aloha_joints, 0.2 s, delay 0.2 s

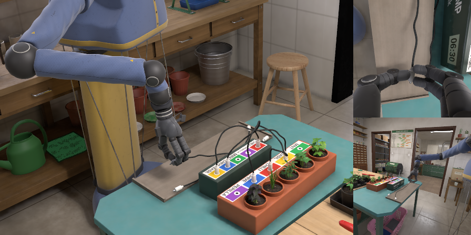R joints 39 75 -54 112 -73 -23 139, 617 -542 851, 19 -2 -98, 92 -34 19, 5, tips 0 -16 160, 15 11 161, -15 13 161. Torso joints 792. Base. Camera 1502 -1842 1878, -49 73 -47, 85 52 -7
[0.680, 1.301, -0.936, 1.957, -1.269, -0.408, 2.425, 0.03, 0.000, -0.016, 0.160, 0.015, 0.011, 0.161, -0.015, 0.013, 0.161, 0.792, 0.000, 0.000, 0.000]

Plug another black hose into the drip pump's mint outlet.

[0.655, 1.291, -0.960, 1.880, -1.269, -0.408, 2.332, 0.00, 0.000, -0.006, 0.154, 0.015, 0.003, 0.157, -0.015, 0.004, 0.157, 0.792, 0.000, 0.000, 0.001]
